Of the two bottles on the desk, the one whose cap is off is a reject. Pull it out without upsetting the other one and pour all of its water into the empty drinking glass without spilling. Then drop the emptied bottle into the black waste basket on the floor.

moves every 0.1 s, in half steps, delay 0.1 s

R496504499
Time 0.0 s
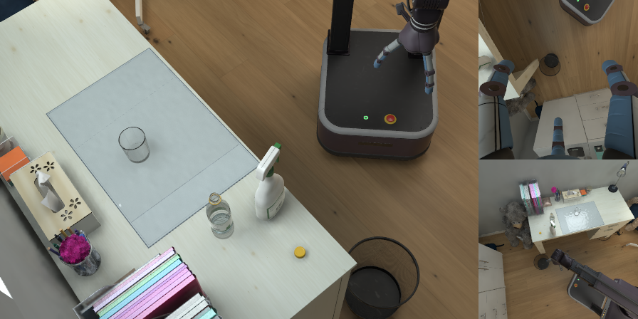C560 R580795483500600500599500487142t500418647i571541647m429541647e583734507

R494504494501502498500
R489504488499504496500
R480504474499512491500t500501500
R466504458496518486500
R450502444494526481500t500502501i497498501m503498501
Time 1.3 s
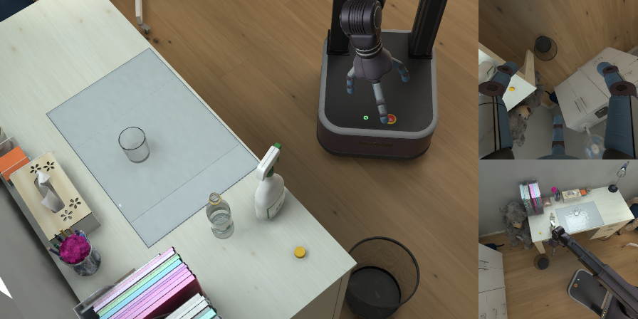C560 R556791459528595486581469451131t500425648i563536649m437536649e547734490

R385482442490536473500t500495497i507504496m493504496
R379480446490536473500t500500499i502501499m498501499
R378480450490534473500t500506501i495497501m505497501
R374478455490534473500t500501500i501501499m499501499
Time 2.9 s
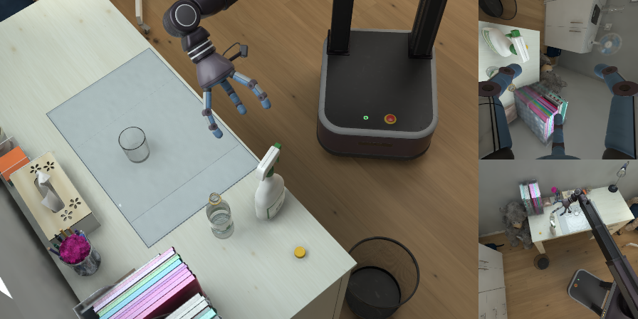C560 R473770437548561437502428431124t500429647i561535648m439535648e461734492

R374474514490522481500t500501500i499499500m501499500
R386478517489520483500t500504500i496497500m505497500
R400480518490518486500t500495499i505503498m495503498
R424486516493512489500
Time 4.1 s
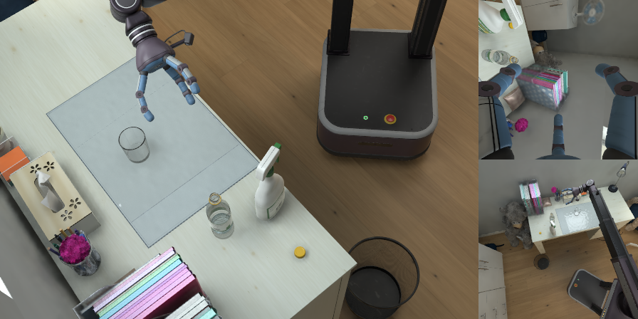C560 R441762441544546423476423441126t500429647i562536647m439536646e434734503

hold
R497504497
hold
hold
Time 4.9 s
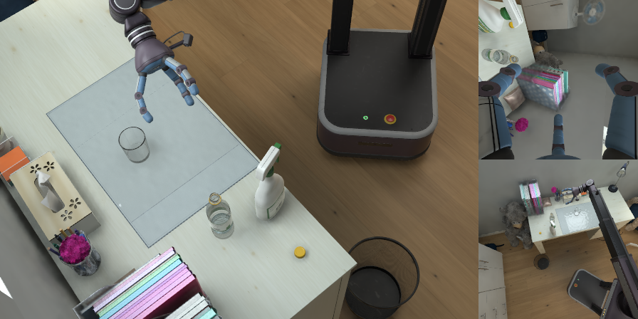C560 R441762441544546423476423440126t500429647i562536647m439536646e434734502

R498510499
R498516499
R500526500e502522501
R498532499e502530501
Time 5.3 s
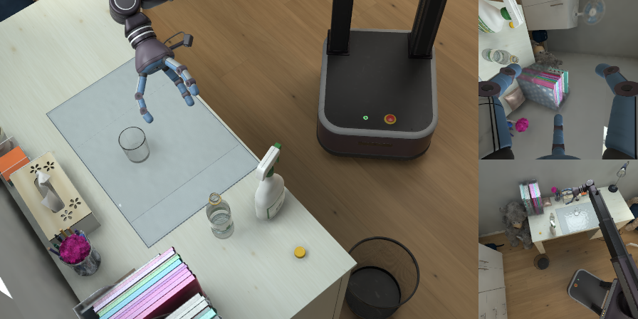C560 R441763441544546423476423440126t500429647i562536647m439536646e434735502

R498542499e502538501
R498550499e502546501
R498558499e502552501
R498564499e503556499
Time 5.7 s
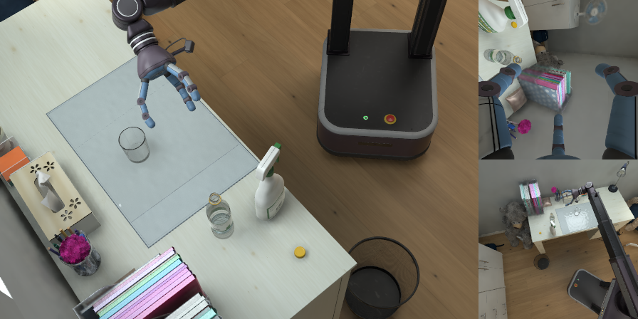C560 R441769441544546423476423440126t500429647i562536647m439536646e434741502

R498570499e503556497
R501574498e505556498
R501572498e505556498
R500568500e503556499
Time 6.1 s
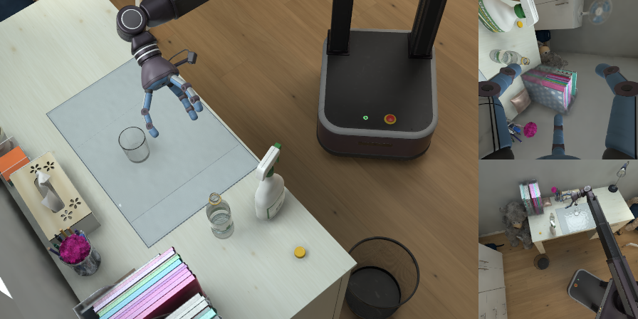C560 R440779441543547423477424440126t500429647i562536647m439536646e434750502

R498566499e502556501
R498564499e502556501
R498568499e503556499
R500568500e503556499
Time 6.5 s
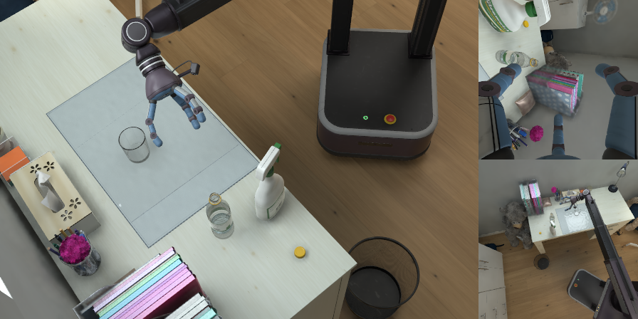C560 R441790441543548424477424439126t500429647i562536647m439536646e434760502

R500568500e503556499
R500566500e502556501
R498564499e502556501
R498564499e502556501
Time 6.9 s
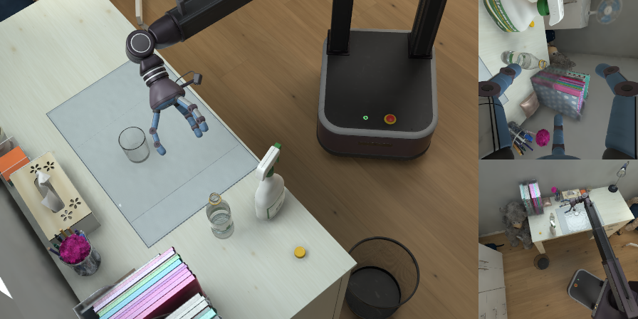C560 R441800441543548424477424439126t500429647i562536647m439536646e434770502

R498566499e502556501
R498568499e503556499
R498568499e503556499
R498564499e502556501
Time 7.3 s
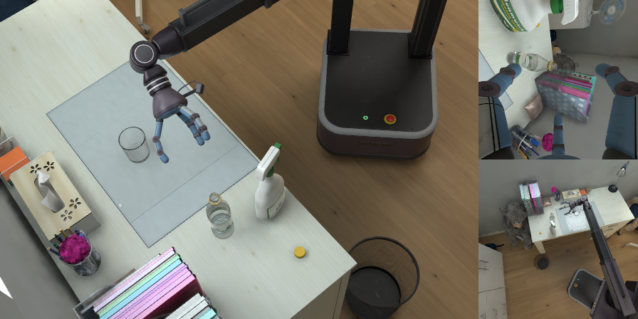C560 R441810441543548424477424439126t500429647i562536647m439536646e434780502

R500564500e502556501
R500566500e502556501
R500566500e503556499
R498566499e503556499
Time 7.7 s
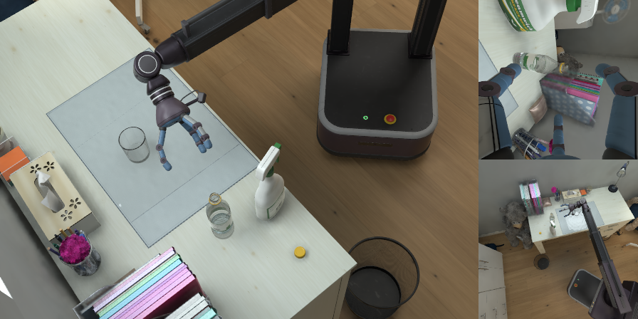C560 R441820441543548424477424439126t500429647i562536647m439536646e434790502

R498566499e502556501
R498564499e502556501
R500566500e503556499
R500566500e502556501
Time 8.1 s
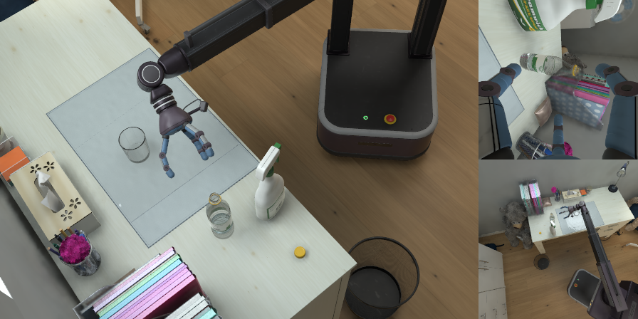C560 R441830441543548424477424439126t500429647i562536647m439536646e434800502

R500566500e503556499
R498566499e503556499
R498566499e503556499
R498566499e503556499
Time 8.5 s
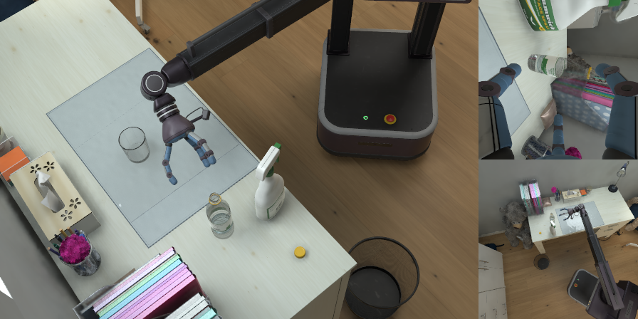C560 R441840441543548424477424439126t500429647i562536647m439536646e434810502

R498566499e502556501
R500566500e503556499
R500566500e503556499
R500562500e502556501
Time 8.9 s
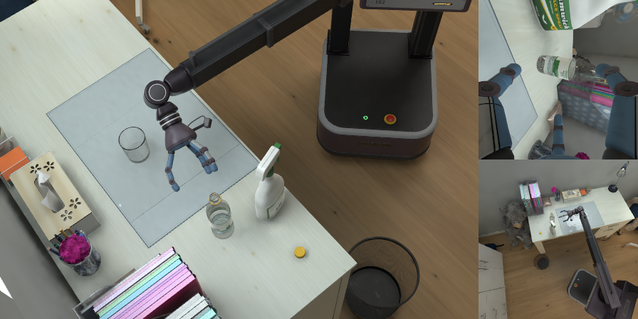C560 R440850441543548424477424439126t500429647i562536647m439536646e434820502

R498556499e501556503
R498548499e499550502
R498538499e501538503
R500526500e502524501
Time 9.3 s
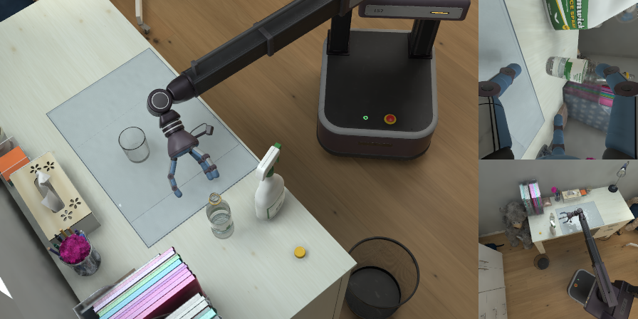C560 R441859441544547423476423440126t500429647i562536647m439536646e434830502

R500518500e502514501
Re502506501
R498506499
hold
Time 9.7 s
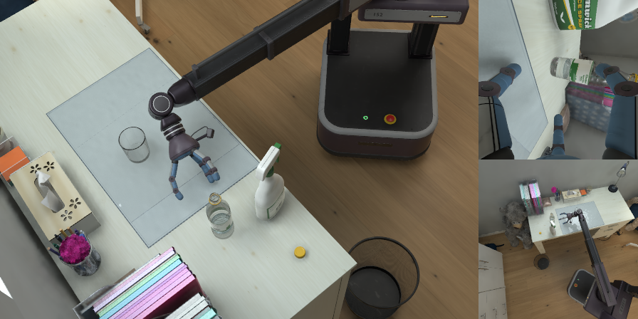C560 R441862441544546423476423441126t500429647i562536647m439536646e434834503

hold
R505502491
R513502481
R529502461
R538502446
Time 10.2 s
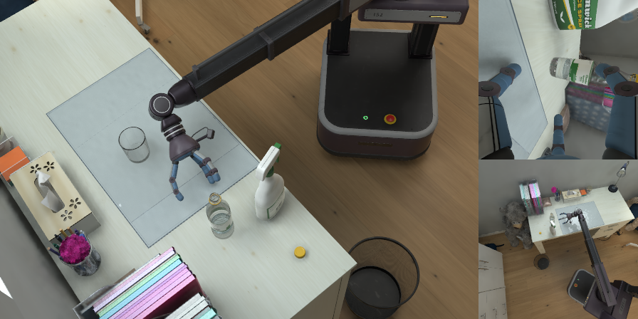C560 R441862440544546423476423441126t500429647i562536647m439536646e435834502

R548500432
R548500426
R547500421
R545502421t500503500i498499500m502499500
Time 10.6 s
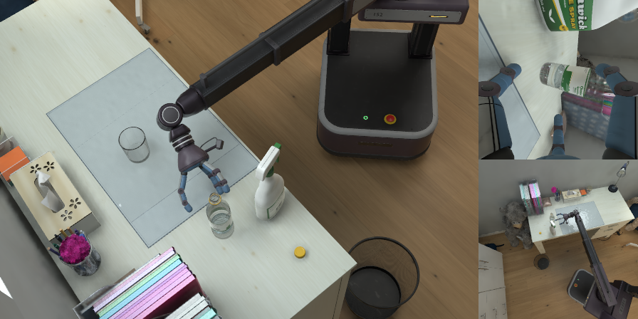C560 R449862429544546423476423441126t500429647i562536647m439536646e441834492

R542502424t500505500i497498501m504497501
R538502429t500509501i492495502m509494502
R532502439t500503500i497498500m503498500
R526502452i498498500m503498500
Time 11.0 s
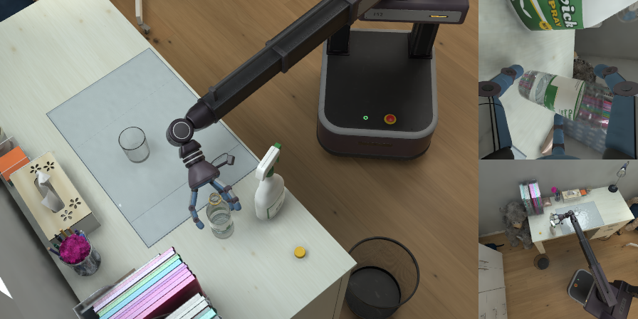C560 R456862417544546423476423440118t500434647i559534647m442533647e448833481

R518502466t500505500i492495500m509495500
R512502477t500501499i499499499m501500499
Rt500501500i499500500m502499500
Rt500508500i491495500m508495500
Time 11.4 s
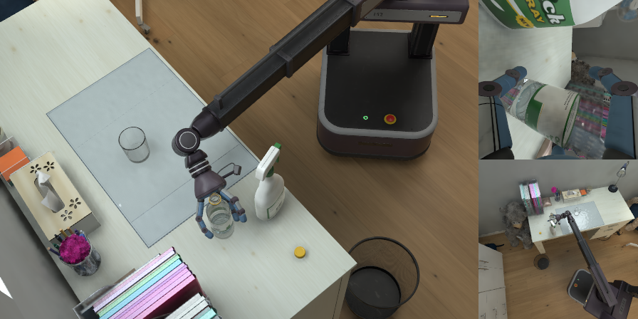C560 R460862410544546423476423441104t500438647i552530648m449529647e451833474

Rt500501500i501501499m497501500
Rt500503500i498499499m503498500
Rt500502499i498499499m503498499
Rt500504500m503499500
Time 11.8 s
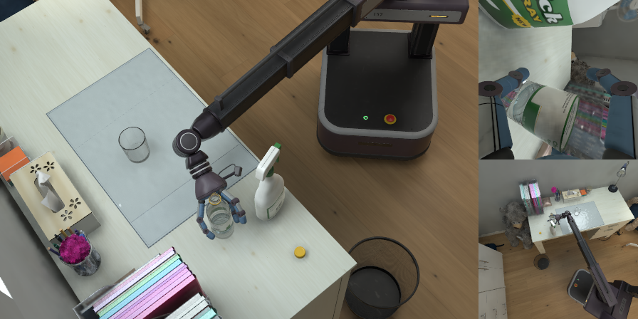C560 R460862409544546423476423441102t500440647i551529647m450529647e451833474

Rt500504500i496498500m504498500
Rt500504500i495497500m504498500
hold
Ri496497500m504498500
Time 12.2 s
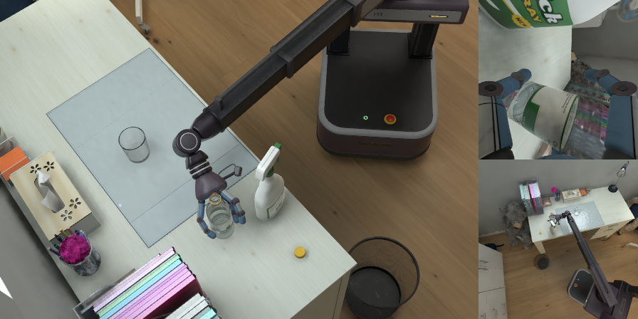C560 R460862409544546423476423441092t500445647i547527647m455526647e451833474

Rt500502500i496497500m504498500
Rt500504500i496498500m504498500
Rt500505500i495498500m504498500
Rt500505500i495498500m504497500
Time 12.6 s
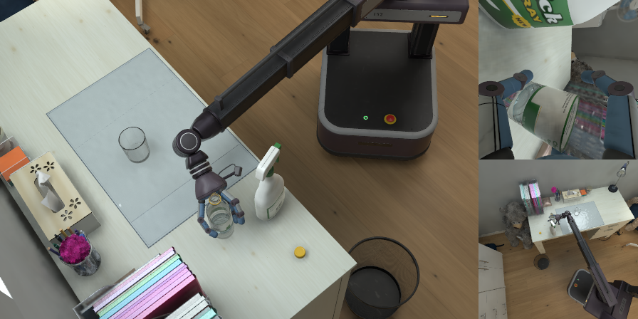C560 R460862409544546423476423441082t500448646i542524647m459524647e451833474

Rt500505500i496498500m504497500
Rt500505500i496497500m504497500
Rt500505500i496497500m505498500
Rt500505500i496497500m505498500
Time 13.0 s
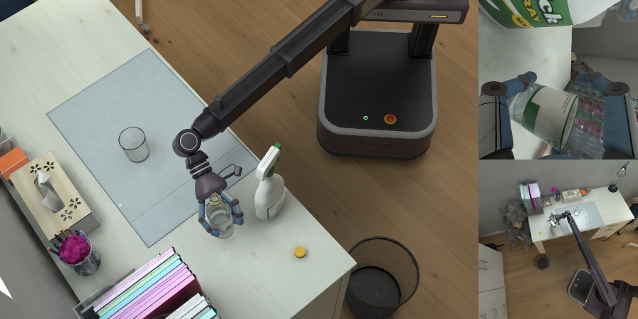C560 R460862409544546423476423441071t500454646i537522647m463521647e451833474

Rt500505500i496498500m505498500
Rt500505500i496498500m505497500
Rt500505500i496498500m500499500
Rt500505500i496498500
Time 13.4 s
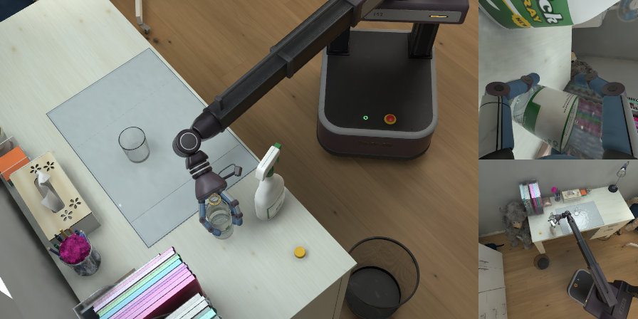C560 R460862409544546423476423441062t500459647i533519647m467519647e451833474

Rt500499500i496498500
Ri496498500
Rt500498500i496497500
Ri496497500
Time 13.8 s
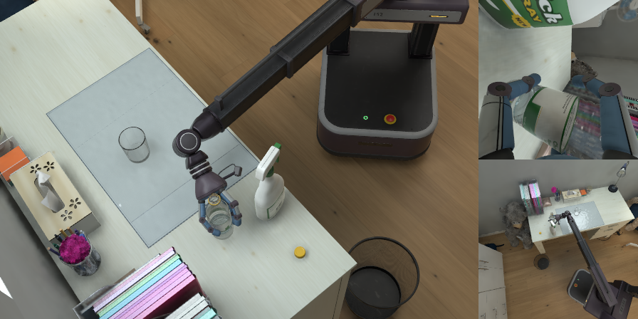C560 R460862409544546423476423441059t500459647i528516647m466520647e451833474

Ri496497500
Ri496498500
Ri496498500
Ri496498500
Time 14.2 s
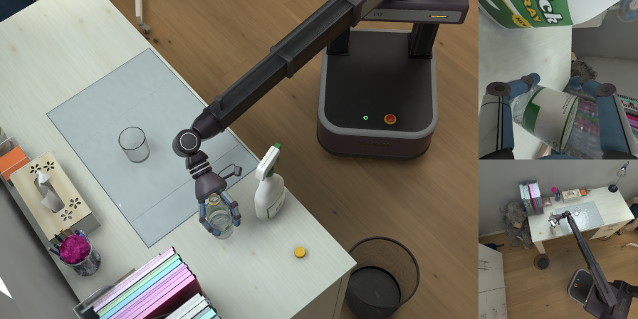C560 R460862409544546423476423441056t500459647i524513647m466519647e451833474

Ri496498500
Ri496498500
Ri496498500
Ri496498500
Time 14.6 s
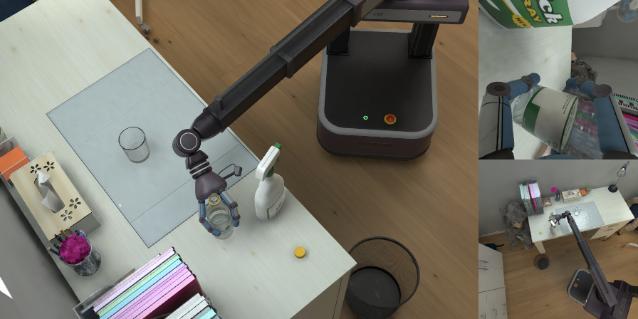C560 R460862409544546423476423441053t500459647i520511647m466519647e451833474

Ri496498500
Ri495497500
Ri498499500
Rt500507499i493496497m509495498
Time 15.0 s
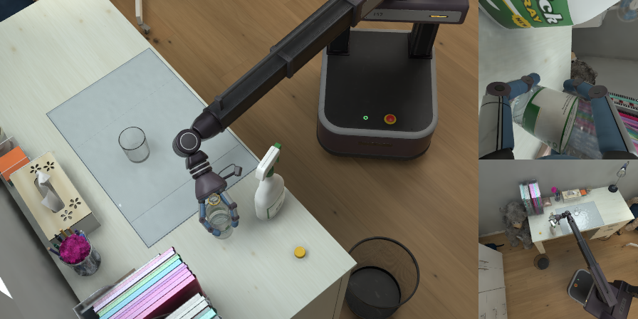C560 R460862409544546423476423441049t500459647i515509647m466519647e451833474

Rt500513497i487492492m517490495
Rt500518495i482489488m523487492
Ri485492490
Ri491496494m519489493
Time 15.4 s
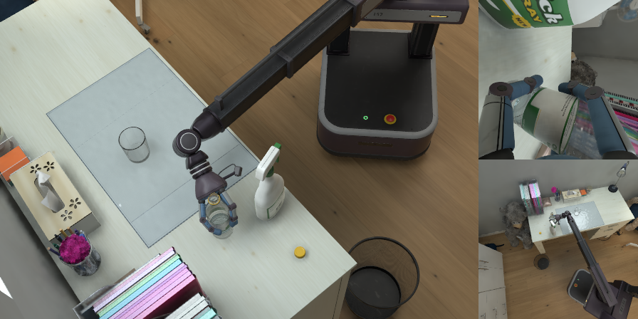C560 R460862409544546423476423441035t500465645i506502641m470518646e451833474

Rt500509497
hold
Ri493498496
hold
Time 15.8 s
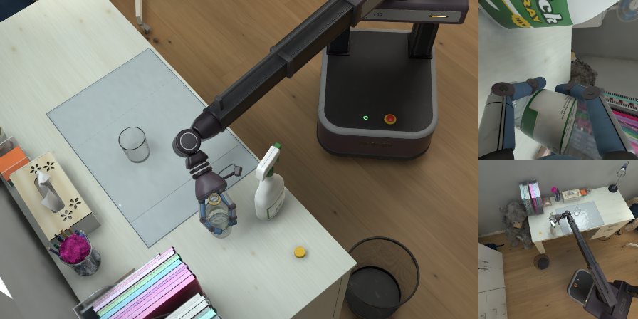C560 R460861409544546423476423441029t500470644i505500640m471517645e451833474

hold
hold
R497498501496502499500
R496490505493502495500
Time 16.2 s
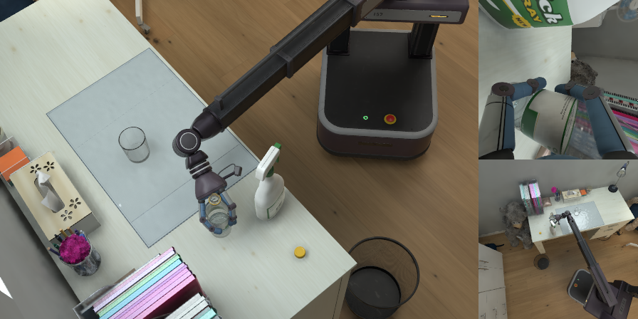C560 R460861409544546423476423441029t500470644i505500640m472517645e451833474

R490472516487506489500
R482460527483508481500
R469456538486516474500
R460462545492522468500
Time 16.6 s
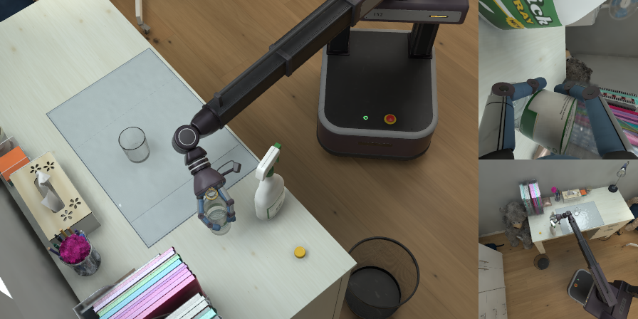C560 R459857411544539419470421446028t500471644i504499639m471516645e450834478

R458472547498528465500
R456482546504530465500
R457490542506530464500
R456496540509530463500
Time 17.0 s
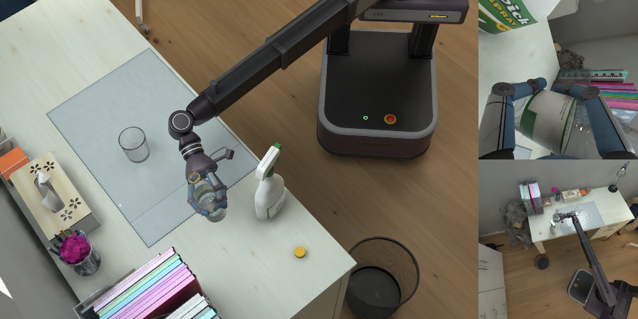C560 R452851419538529412448428454028t500471643i504499639m471516645e448833489

R457498538511530464500
R458502536510530465500
R460504535510530465500
R460504535508530465500t500505499
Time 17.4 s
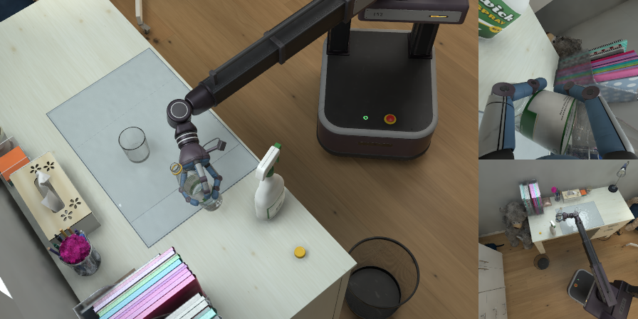C560 R445850425528528408427444461028t500471643i504498639m471516645e447833497

R459504532508530465500
R460504530506530464500
R460504528506530464500
R462504529504532465500
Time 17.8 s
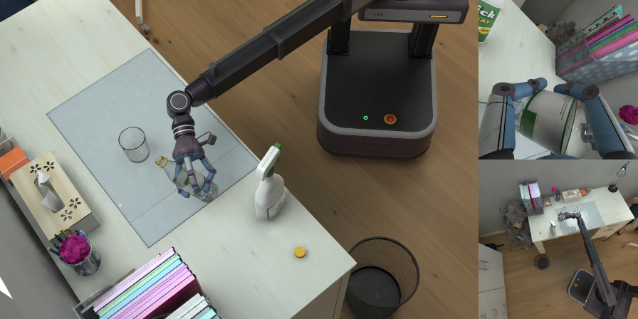C560 R437850431517528406411463473028t500472644i504498639m471516645e447833504

R460504528504532465500
R461504526502532465500
R461504526502532465500
R462502525499532466500
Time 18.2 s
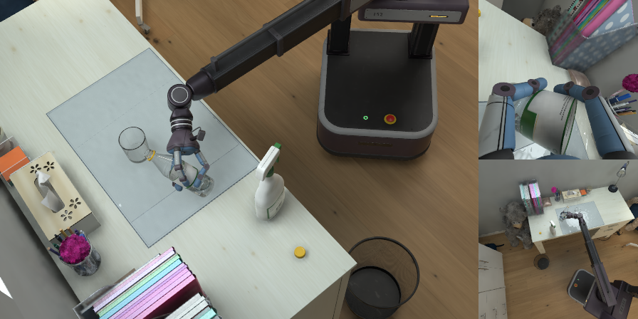C560 R430850435506528404402483489028t500472644i504498639m471516645e447833509

R462502525498532465500
R462502525498532465500
R462502525496534464500
R462502523495534466500
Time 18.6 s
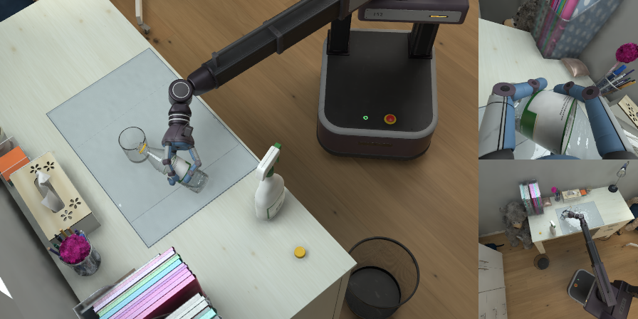C560 R424850439493528404400504508027t500472644i504498639m471516645e448833513

R460500522494534468500
R461500520492532469500
R465500520492528474500
R473502516493524478500
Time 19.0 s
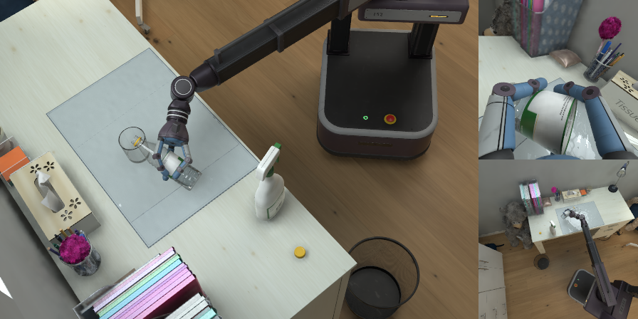C560 R417850443480527406406523527027t500472644i504498639m471516645e449833515

R481502512495518483500i493501497
R487502506498512489500
R492504504
R496504501499502497500
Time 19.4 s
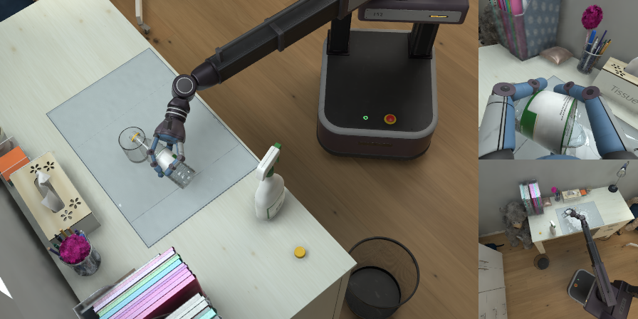C560 R412850446472527408413534536027t500472644i504499639m471516645e450833516

hold
hold
hold
R497504501498502493500
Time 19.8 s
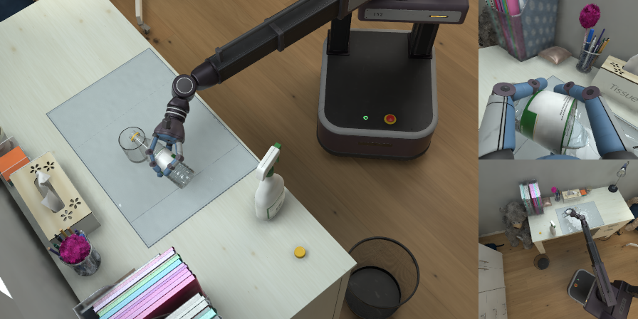C560 R412850446471527408414535537027t500472644i504499639m471516645e450833516

R493504502496506486500
R489508502495508479500
R486510504496510475500
R486512504496510475500
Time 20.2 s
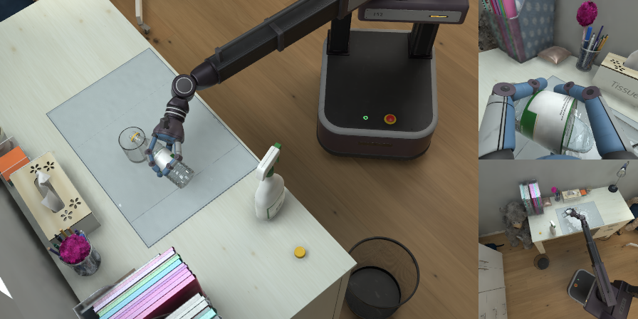C560 R411850446470527408417541539027t500472644i504499639m471516645e450833516

R489510502495510477500
R489504500494510481500
R490498499493508485500
R492494497491506488500t500509498i490498496m521488493
